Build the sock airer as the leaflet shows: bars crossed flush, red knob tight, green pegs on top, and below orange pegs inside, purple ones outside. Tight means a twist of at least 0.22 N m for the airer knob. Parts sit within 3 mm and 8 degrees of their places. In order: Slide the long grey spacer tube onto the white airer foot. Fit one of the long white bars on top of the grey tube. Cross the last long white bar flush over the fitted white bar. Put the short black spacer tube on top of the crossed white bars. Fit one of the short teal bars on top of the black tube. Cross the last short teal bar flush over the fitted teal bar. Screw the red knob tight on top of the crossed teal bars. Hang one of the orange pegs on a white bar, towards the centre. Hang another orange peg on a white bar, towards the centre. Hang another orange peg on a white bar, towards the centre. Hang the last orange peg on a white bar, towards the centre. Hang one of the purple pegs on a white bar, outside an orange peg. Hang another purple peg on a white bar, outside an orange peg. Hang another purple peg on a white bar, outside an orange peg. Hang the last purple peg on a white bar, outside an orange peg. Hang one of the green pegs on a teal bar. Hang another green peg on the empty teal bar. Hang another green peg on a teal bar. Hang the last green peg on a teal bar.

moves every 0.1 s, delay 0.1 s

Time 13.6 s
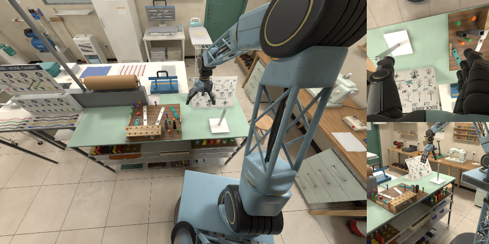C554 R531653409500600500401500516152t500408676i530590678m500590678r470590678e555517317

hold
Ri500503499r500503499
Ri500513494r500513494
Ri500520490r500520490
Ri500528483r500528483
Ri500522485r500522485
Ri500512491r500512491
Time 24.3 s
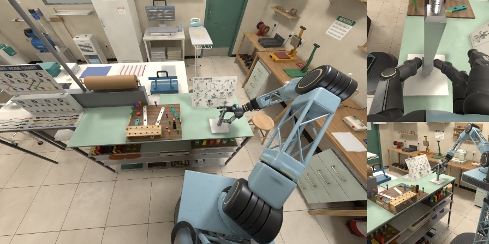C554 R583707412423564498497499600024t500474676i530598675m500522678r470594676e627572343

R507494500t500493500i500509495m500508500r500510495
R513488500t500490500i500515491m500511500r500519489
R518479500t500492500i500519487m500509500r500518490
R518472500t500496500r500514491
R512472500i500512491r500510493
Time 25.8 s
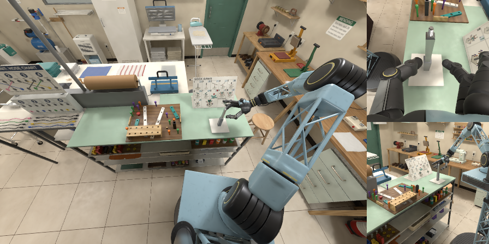C554 R591693412423564498497499600045t500479677i530612667m500548679r470610668e626563338

Ri500484509r500484509
Ri500485508r500484508
Ri500488506r500485507
Ri500490504r500489504
Rr500492502
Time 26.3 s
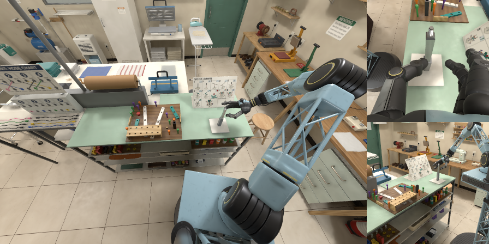C554 R591693412423564498497499600040t500489675i530591678m500553678r470588679e626563338

Ri500495501r500494501
Ri500495501r500494501
R500499502i500495501r500494501
R499498511i500494501r500494501
R497497523501499499500i500494501r500494501
R489498538503495497500i500494501r500494500
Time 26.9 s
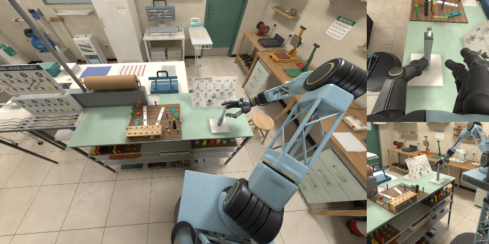C554 R591692416423564498497499600040t500489675i530582681m500553678r470577681e625565341

R479499548504491495500i500494501r500495500
R464502551507486492500i500494500r500495500
R453505549509482489500i500495500r500495500
R445507544510480488500i500495500r500495500
R441508539511479487500i500494500r500495500
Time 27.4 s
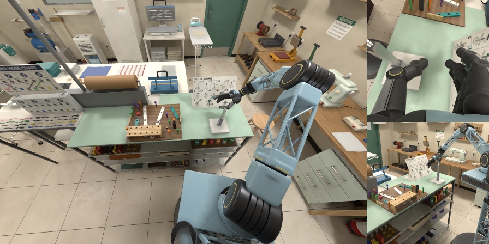C554 R575693439433574489473490596040t500489675i530573681m500553678r470569681e607574357

R438510532511479487500i500494500r500495499
R435510527511479487500i500495500r500495499
R433513519511481488500i500495499r500495499
R432515513510482489500i500495499r500495499e441499513
R433516505509484490500i500495499r500495499
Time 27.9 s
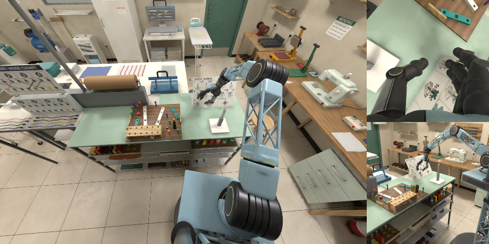C554 R543699453456588483438484577040t500489675i530564681m500553678r470561680e578577368

R432516499508485490500i500495499r500495499
R433517494507486491500i500495499r500495499
R433516493507487492500i500495499r500495499
R433517492507487492500i500495499
R432517492507487492500i500495499
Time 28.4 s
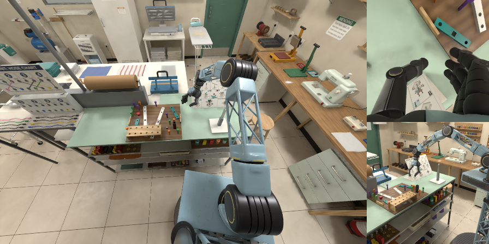C554 R509708452474595485418486556040t500489675i530557679m500553678r470554679e550578370

R432517492507487492500
R433517492507487492500
R434517492507487492500
R435517492507487492500
R438515493507487493500
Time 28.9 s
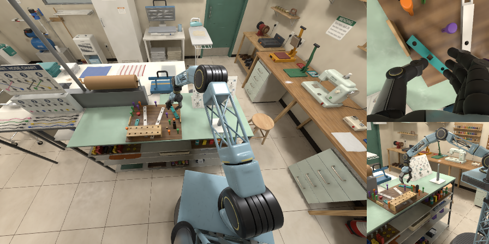C554 R474717448491599492406494533040t500489675i530553678m500553678r470553678e521585367

R445514493506489494500
R459511495505492495500
R473508496504495497500
R487503498502497499500
R497500500
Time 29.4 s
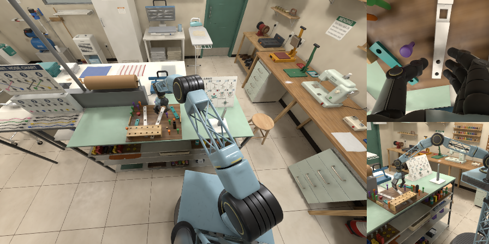C554 R452723445500600500402500518040t500489675i530553678m500553678r470553678e505592363

hold
R500500500
R500501500
R500507500
R501513500
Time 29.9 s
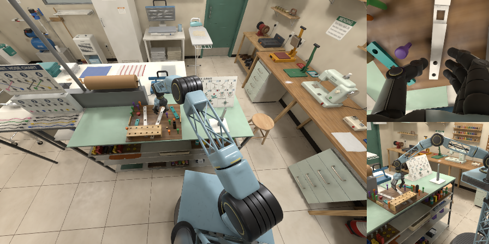C554 R452724446500600500402500518040t500489675i530553678m500553678r470553678e505593364

R500516500500500499500
R500514500
R500509500
hold
R501502500
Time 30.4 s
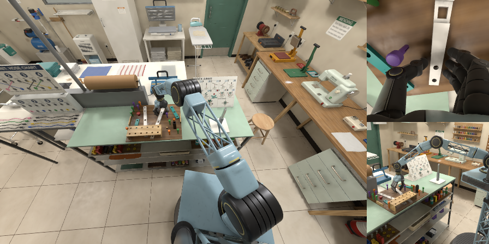C554 R452729446501600500402501518040t500489675i530552678m500553678r470552678e504597365

Ri500501499r500501500
Rt500511494m500490500
Rt500521487i500488500m500486500r500488500
Rm500486499r500486500
Rt500513491i500488500m500494500
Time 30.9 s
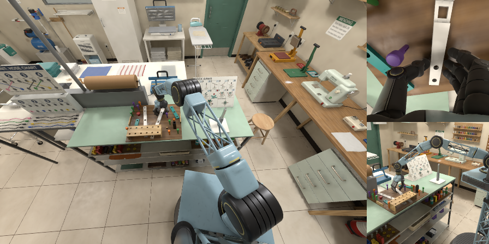C554 R452729446500600500402500517021t500501668i530548678m500545678r470549678e504597365

Rt500512491i500492500m500497500r500495500
Rt500515490i500488499r500497500
Rt500518488i500487499m500496500r500498500
Rt500518488i500485499
hold
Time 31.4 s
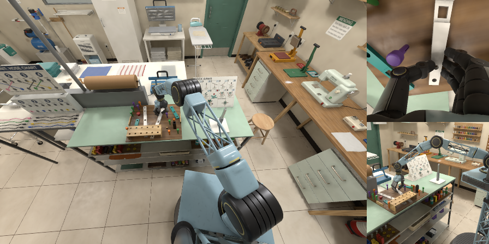C554 R452729446500600500402500518017t500506666i530545679m500546678r470546678e504597365

Rt500505496
Rt500505494
Rt500507493
Rt500510491r500494500
R502501501t500513490i500487499r500492500
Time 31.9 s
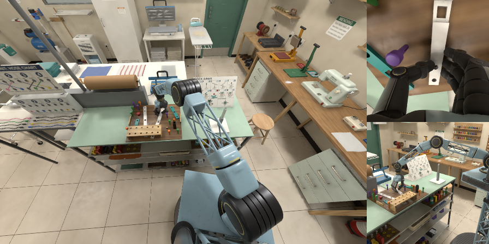C554 R452729446500600500402500518017t500504666i530544679m500545679r470545678e504597365

R504497507501499499500t500516488r500491499
R506492516502499499500
R506486525504500499500
R506482530506501498500
R505480534507502498500
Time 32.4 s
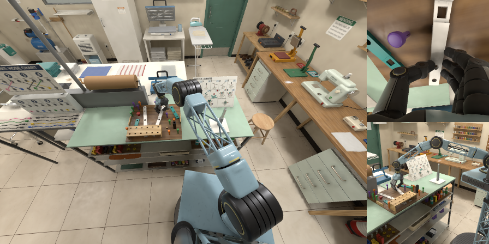C554 R454724455502600505402501518017t500505666i530544679m500545679r470545679e504599365

R505480537507503498500
R510478538507505499500
R516475534505507500500
R530472519502512501500
R543472504500516501500
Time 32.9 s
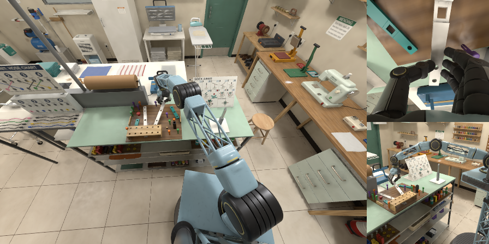C554 R461713472504599513404500529017t500505666i530545680m500545679r470545678e507601366

R551471493499517502500
R551474487499517502500
R552477485498516502500
R551479483498515501500
R551480481498515501500e521461489
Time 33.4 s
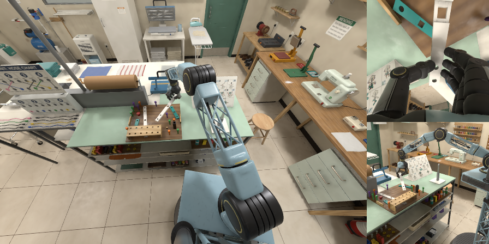C554 R488700466505599511417498556017t500505666i530545680m500545679r470545678e520576363

R551481480498515501500e521463488
R551481480498514502500e523465488
R551481480498514502500
R552482480497515501500
R551482480497514501500
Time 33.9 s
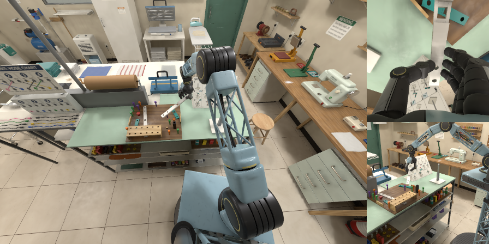C554 R514691456505600508435497576017t500505666i530545680m500545679r470545678e531557357

R551482480498514501500
R552481480498514502500
R551481480498514502500
R551483480498514501500
R550484478498513501500
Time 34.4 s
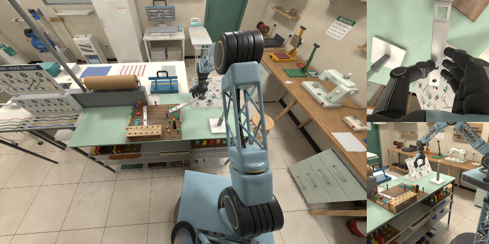C554 R541682446504600505457497590017t500505666i530545680m500545679r470545678e544544349

R550483477498512501500
R551484476498511502500
R550485476498511502500
R550486475499510501500
R549487474499509501500
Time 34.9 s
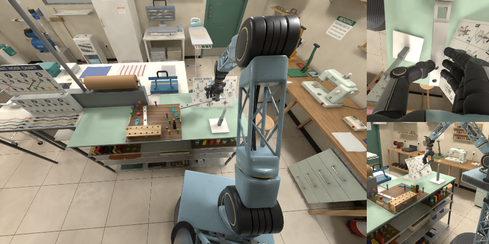C554 R567674433502600503476498597017t500505666i530545680m500545679r470545678e556534340

R549487473499509501500
R550487473498509501500
R548488474498508501500
R544488476499507501500
R535491480499506501500
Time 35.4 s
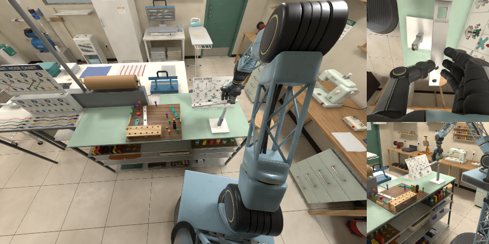C554 R592668419501600501490499600017t500505666i530545680m500545679r470545678e566527331

R524493486499504501500
R512497493499502500500
hold
hold
hold
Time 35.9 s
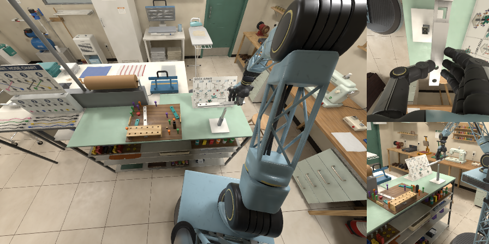C554 R599666416501600500494500600017t500505666i530545680m500545679r470545678e569526329

R509500494499500501500
R517501487499500502500e507499497
R523504482499500503500
R521507483499500502500
R514512490499501501500
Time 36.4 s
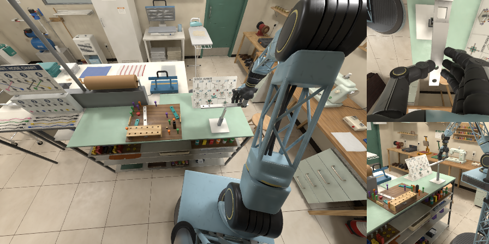C554 R607668410498600499494501600017t500505666i530545680m500545679r470545678e573525328

R505514496499501501500
R500510500
hold
hold
hold
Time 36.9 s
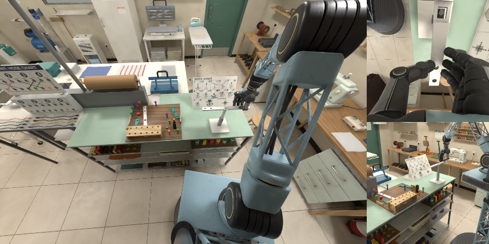C554 R608672409498600498495502600017t500505666i530545680m500545679r470545678e574527330

hold
R500501500
R500503499
R500504499
R500504500
R500503500
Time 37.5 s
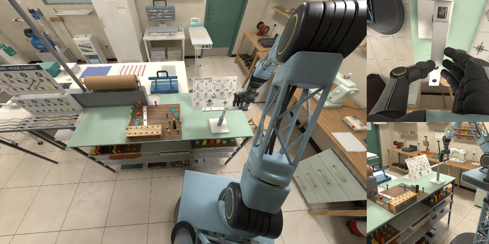C554 R608673409498600498495502600017t500505666i530545680m500545679r470545678e574528331

R500503500
hold
hold
hold
R500510500
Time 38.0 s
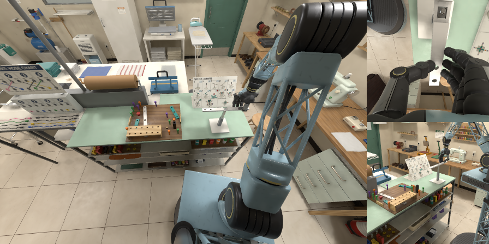C554 R608674409498600498495502600017t500505666i530544680m500545679r470545678e575528331

R500521500
R500530500500500500500
R500531501
R499531500501499500500
R499531500
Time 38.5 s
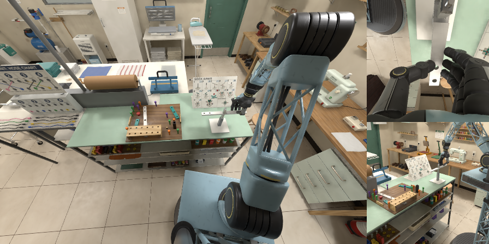C554 R608688409498600498494502600017t500505666i530544680m500545679r470545678e577535339

R500528500
R500523500
R500513500
hold
hold
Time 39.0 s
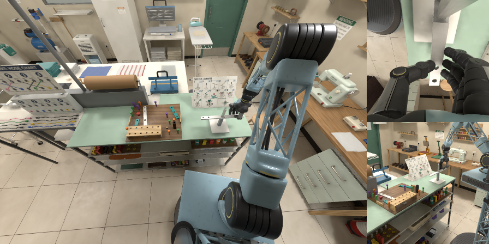C554 R608698409498600498494502600017t500505666i530544680m500545679r470545678e579540343

hold
hold
R500501500
R500502499
R500502500
R500502500
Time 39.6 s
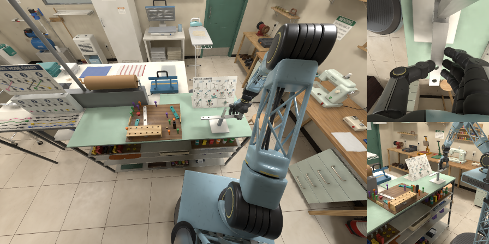C554 R608699409498600498494502600017t500505666i530544680m500545679r470545678e579540343

R500502500
R500502500
hold
hold
hold
Rt500481510i500510500m500510500r500510500
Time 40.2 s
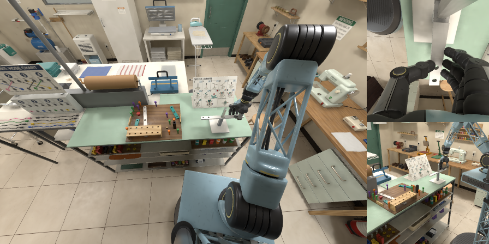C554 R608699409498600498494502600017t500505666i530544680m500545679r470545678e579541344

Rt500474512i500515500m500515500r500515500
Rt500474512i500516500m500516500r500516500
R500501499t500484506i500506499m500504499r500505500
Rt500500501i500497499m500496499r500496500
R500500500t500507498i500494499m500493499
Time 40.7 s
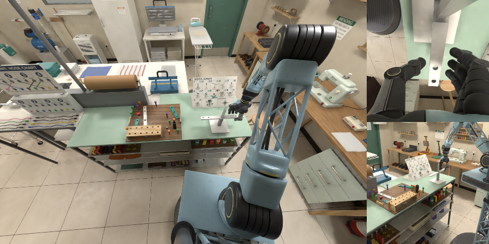C554 R608700409498600498494502600054t500481677i530558679m500558678r470559679e579541344

Rt500508498i500496499r500495500
hold
Rt500503499
hold
hold
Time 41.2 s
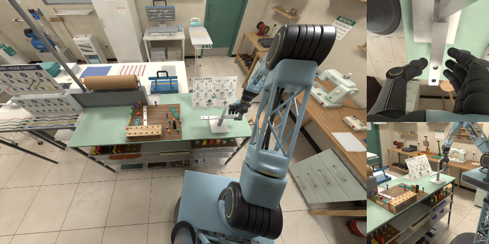C554 R608699409498600498494502600041t500488675i530552678m500553678r470553679e579541344

R500489500
R498477500500501499500
R488464499500504499500
R476457499500509500500
R464452500499513500500
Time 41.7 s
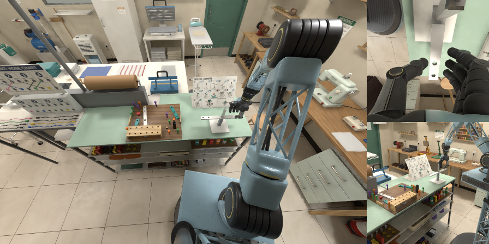C554 R605689409498600499498501600040t500489675i530552678m500553678r470553679e573533337

R457452500499515500500
R449459501499516499500
R443469501499515500500
R438483502499513500500
R436496503500511500500
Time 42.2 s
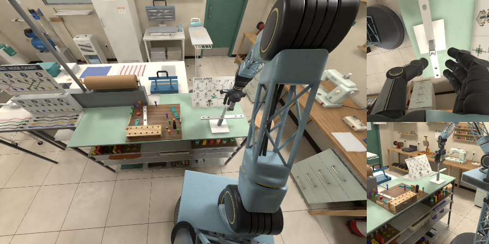C554 R580668409498600499525502597040t500489675i530553678m500553678r470553679e556522326

R435508504500509500500
R436516504499507500500
R437520503499506500500
R437520503500506500500
R437520503501506500500e465513508
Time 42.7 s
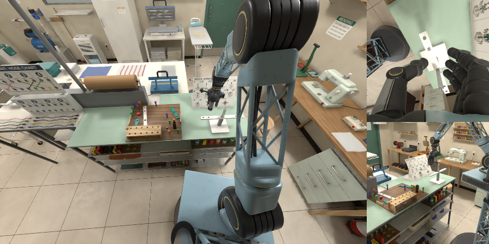C554 R546674410499600498539502592040t500489675i530553678m500553678r470553679e539526329

R437520504501506500500e464514508
R437520504500506501500e464516508
R437520503500506501500e465517508
R437520503500505500500
R437520503501506500500
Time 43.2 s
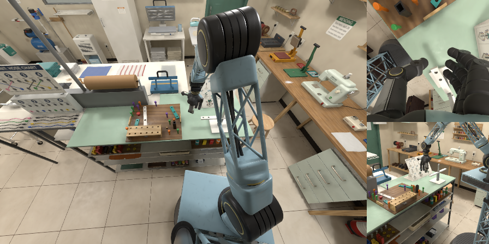C554 R513685412499600498549502587040t500489675i530553678m500553678r470553679e520535333

R437520504501506500500
R437520503501506500500
R437520503500506501500
R437521502500507501500
R439521502501509500500
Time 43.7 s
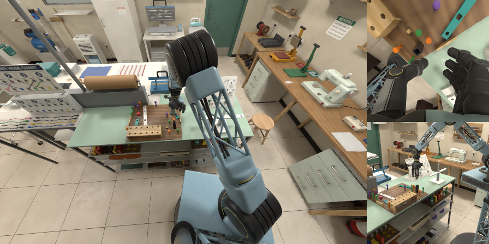C554 R480695414499600498558502581040t500489675i530553678m500553678r470553679e500548335

R438522501501511500500
R438522499501514500500
R439524497501516500500
R439524496501518500500
R439525495500520500500
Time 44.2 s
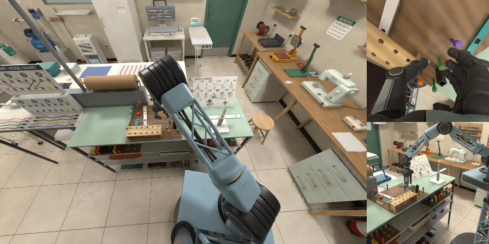C554 R448707414500600499576501565040t500489675i530553678m500553678r470553679e479565333

R439526495501522501500
R441526494501522500500
R445524494501520500500
R451521495501518500500
R464516497501514501500
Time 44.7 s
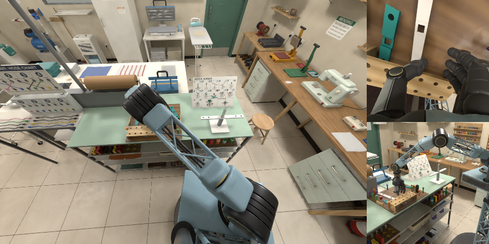C554 R417720411501600499595500532040t500489675i530553678m500553678r470553679e463588328

R476510498501509501500
R489504500
R496501500500501501500
hold
hold
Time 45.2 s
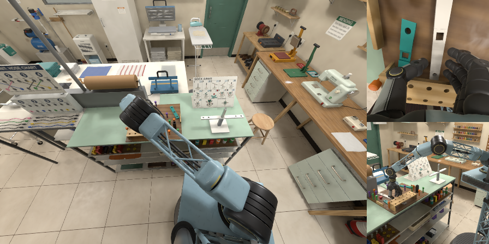C554 R408724410500600499598500521040t500489675i530553678m500553678r470553679e460594327

hold
hold
R501499500
R502499500
hold
hold
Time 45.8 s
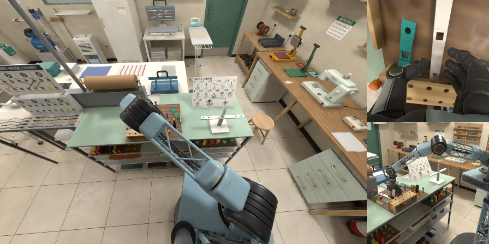C554 R408724410500600499598500521040t500489675i530553678m500553678r470553679e460593327

hold
R500505501
R500511501
R501515501500501500500
R501513501e497510499
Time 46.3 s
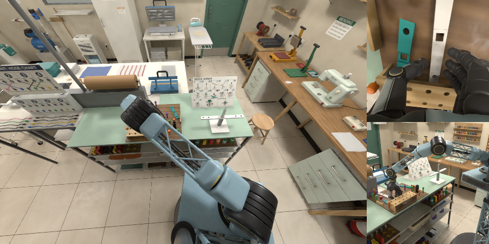C554 R408728410500600499598500520040t500489675i530553678m500553678r470553679e460596328

R501507501
R500502500501500501500
Rr500500499
hold
Rt500513493m500490501r500501499
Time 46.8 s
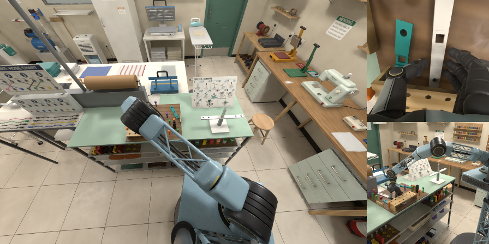C554 R408729411500600500598500520040t500489675i530553678m500553678r470553678e459597328

Rt500521487i500488500m500487501r500490500
Ri500486500m500487500r500487500
Rt500514490m500485499
Rt500512490i500493500m500484498r500491500
Rt500515488i500492499m500484497r500488500
Rt500518486
